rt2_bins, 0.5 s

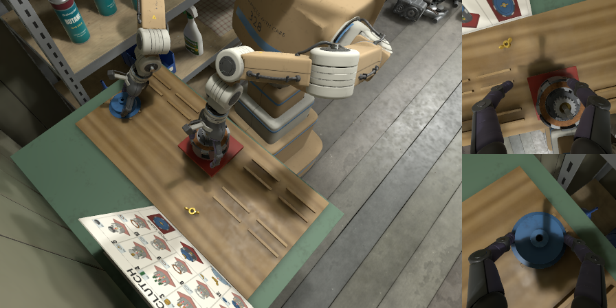R 554 -221 44, 43 -30 -85, -56 -83 0, 80, tips 0 -48 146, 0 49 147. L 489 142 145, 31 -3 -95, -10 -99 0, 93, tips 0 57 146, 0 -53 147. Base. Camera 711 500 970, -30 -32 -90, -76 65 2

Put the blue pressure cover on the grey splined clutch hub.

0 126 134 143 129 126 133 132 128 147 125 128 101 122 196 179 91 127 114 66 135 128 118 128 128 142 128 128 128 128
